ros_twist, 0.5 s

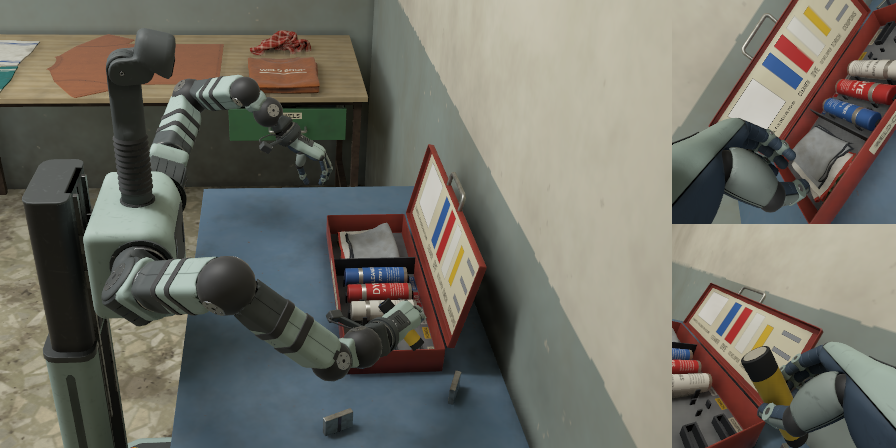R 565 -206 180, 16 66 -73, 77 38 51, 21, tips 13 21 104, 18 54 105, 3 55 105, -10 55 102. L 426 298 225, 9 -2 -100, -98 17 -9, 23, tips 13 -21 104, 18 -57 105, 3 -57 105, -11 -57 103. Base. Camera 316 -1406 1132, 8 85 -52, 100 -8 3

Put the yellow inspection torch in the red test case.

right_twist: {linear: {x: 0.000, y: 0.074, z: -0.001}, angular: {x: -0.38, y: -0.23, z: 0.38}}
right_gripper: {position: 0.006}
right_thumb: {thumb_x: 0.000, thumb_y: 0.000, thumb_z: 0.000}
right_index: {index_x: 0.000, index_y: 0.000, index_z: 0.000}
right_middle: {middle_x: 0.000, middle_y: 0.000, middle_z: 0.000}
right_ring: {ring_x: 0.001, ring_y: -0.004, ring_z: -0.003}
left_twist: {linear: {x: 0.000, y: 0.001, z: 0.000}, angular: {x: 0.00, y: 0.00, z: 0.00}}
left_gripper: {position: 0.023}
left_thumb: {thumb_x: 0.000, thumb_y: 0.000, thumb_z: 0.000}
left_index: {index_x: 0.000, index_y: 0.000, index_z: 0.000}
left_middle: {middle_x: 0.000, middle_y: 0.000, middle_z: 0.000}
left_ring: {ring_x: 0.000, ring_y: 0.000, ring_z: 0.000}
cmd_vel: {linear: {x: 0.000, y: 0.000}, angular: {z: 0.000}}
